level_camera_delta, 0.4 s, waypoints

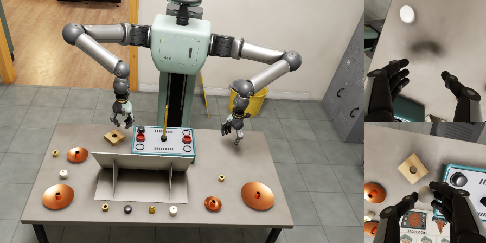R -198 1104 1242, 0 100 0, 97 0 26, 28, tips 0 -22 145, 23 17 146, 0 24 147, -23 18 146. L 372 1156 1258, -1 100 0, 50 0 -86, 68, tips 0 44 146, 23 -42 147, 0 -42 147, -23 -42 147. Base. Camera 1245, 6 65 76, 100 -9 0

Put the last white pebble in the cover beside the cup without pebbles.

R500500501500500500485t500507498i500500500m500491498r500499500 L500500501500500500501t500500500i500500500m500500500r500500500 B535463631
